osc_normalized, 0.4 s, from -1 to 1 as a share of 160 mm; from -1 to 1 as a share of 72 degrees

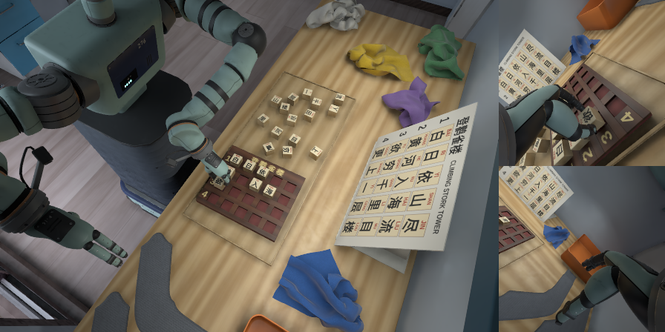R 419 -425 1084, 0 0 -100, 100 -1 0, 81, tips 13 -10 103, 18 89 104, 3 90 105. L 451 -123 819, 0 0 -100, -100 0 0, 15, tips 13 -20 104, 13 -57 105, 6 -38 53. Base. Camera 710 -408 1580, -24 42 -87, 88 48 -1

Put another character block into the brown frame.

[0.000, 0.000, 0.000, 0.000, 0.000, 0.000, -1.00, 0.000, 0.000, 0.000, 0.000, 0.000, 0.000, 0.000, 0.000, 0.000, 0.005, 0.003, -0.015, -0.001, -0.006, 0.014, 1.00, 0.000, 0.000, 0.000, 0.000, 0.000, 0.000, 0.000, 0.000, 0.000, 0.000, 0.000, 0.000]
